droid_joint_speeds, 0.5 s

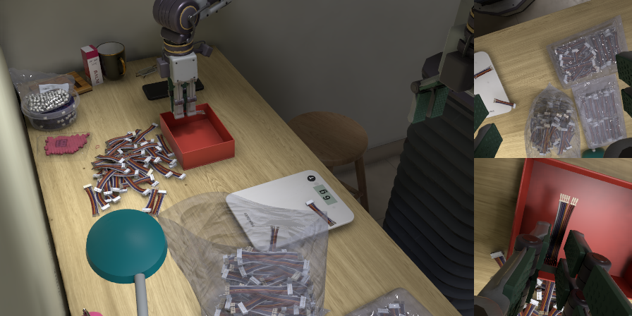R joints 88 54 -98 78 -89 81 -155, 652 -396 834, 0 0 -100, 3 100 0, 17. L joints 118 55 -95 110 112 -102 56, 487 220 1104, 0 0 -100, 0 100 0, 112. Torso joints 264. Camera 960 575 1496, -33 -71 -63, -91 41 1

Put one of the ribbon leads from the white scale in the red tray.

[-0.14, -0.05, -0.03, -0.07, -0.05, -0.16, -0.01, 0.94, 0.00, 0.00, 0.00, 0.00, 0.00, 0.00, 0.00, 0.00, 0.000]
